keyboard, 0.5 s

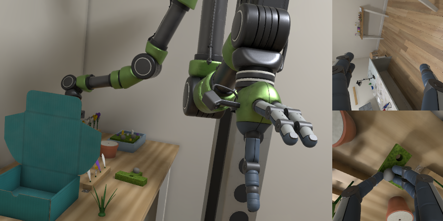R -348 453 1418, -3 100 2, -42 -3 91, 16, tips 0 -16 145, 12 17 147, -12 17 147. L 156 145 425, 7 56 -83, -7 83 56, 126, tips 0 75 145, 12 -74 147, -12 -74 147. Base. Camera 534, 2 19 98, 99 -12 0

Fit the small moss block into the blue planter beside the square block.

R> d88 r28 w59 i9 q21 j9 x15
